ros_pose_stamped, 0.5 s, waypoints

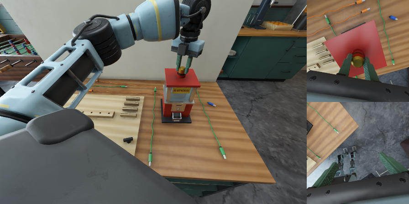R 379 -280 405, -1 1 -100, 0 -100 -1, 110. L 608 175 270, 0 0 -100, -8 -100 0, 31. Base. Head 32 45. Camera 155 44 519, 60 37 -71, 53 -85 0
right_pose: {position: {x: 0.3785, y: -0.2803, z: 0.4054}, orientation: {x: -1.000, y: -0.002, z: 0.005, w: 0.003}}
right_gripper: {position: 0.1100}
left_pose: {position: {x: 0.6082, y: 0.1754, z: 0.2697}, orientation: {x: -0.999, y: 0.042, z: -0.001, w: 0.001}}
left_gripper: {position: 0.0307}
base: {forward: 0.0000, left: 0.0000, turn_left: 0.000}
head: {pan: 0.560, tilt: 0.789}

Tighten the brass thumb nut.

right_pose: {position: {x: 0.3784, y: -0.2806, z: 0.4054}, orientation: {x: -1.000, y: -0.002, z: 0.004, w: 0.003}}
left_pose: {position: {x: 0.6079, y: 0.1738, z: 0.2706}, orientation: {x: -0.980, y: 0.200, z: -0.001, w: 0.001}}
left_gripper: {position: 0.0004}
base: {forward: 0.0001, left: -0.0001, turn_left: 0.000}
